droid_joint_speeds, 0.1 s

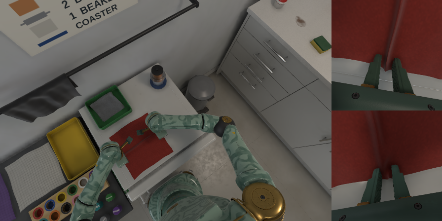R joints 59 29 -67 92 96 -114 4, 477 -146 864, 0 0 -100, 100 -1 0, 19. L joints 59 18 -67 86 95 -118 8, 475 75 864, -1 -1 -100, -100 1 1, 20. Torso joints 354. Base. Camera 307 -72 1795, 25 -18 -95, -58 -82 0

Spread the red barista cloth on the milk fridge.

[0.02, -0.02, -0.02, -0.03, 0.04, -0.04, 0.03, 0.83, 0.00, 0.00, 0.00, 0.00, 0.00, 0.00, 0.00, 0.84, 0.000, 0.000, 0.000, 0.00]
